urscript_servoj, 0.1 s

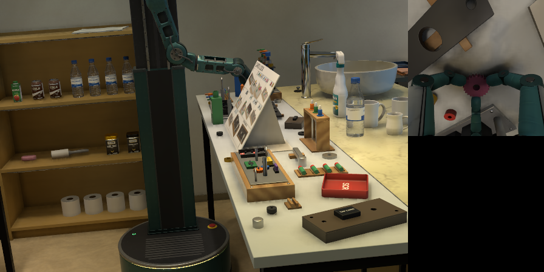R joints -88 8 73 20 -45 148, 65 398 819, 0 -1 -100, 35 -94 0, 41, tips 0 -28 136, 25 15 135, -25 14 135. Torso joints 827. Base. Camera 2352 20 1373, -96 6 -26, 8 99 -7
servoj([-1.5399, 0.1351, 1.2683, 0.3567, -0.7809, 2.5802])
rq_move(185)
set_thumb([0.000, -0.028, 0.136])
set_index([0.025, 0.015, 0.135])
set_middle([-0.025, 0.014, 0.135])
set_torso([0.827])
set_base([0.000, 0.000, 0.0000])

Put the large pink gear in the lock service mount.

servoj([-1.5393, 0.1061, 1.4004, 0.3299, -0.8664, 2.6208])
rq_move(212)
set_thumb([0.000, -0.022, 0.133])
set_index([0.018, 0.010, 0.132])
set_middle([-0.018, 0.010, 0.131])
